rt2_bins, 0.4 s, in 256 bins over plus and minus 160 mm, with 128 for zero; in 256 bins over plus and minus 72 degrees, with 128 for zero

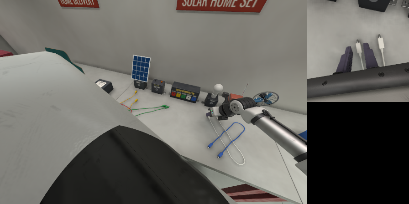R 758 65 39, 32 36 -88, 74 -67 -1, 25. Base. Camera 229 55 546, 51 48 -71, 69 -73 0

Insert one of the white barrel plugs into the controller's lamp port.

0 129 129 112 128 128 128 196 128 128 128
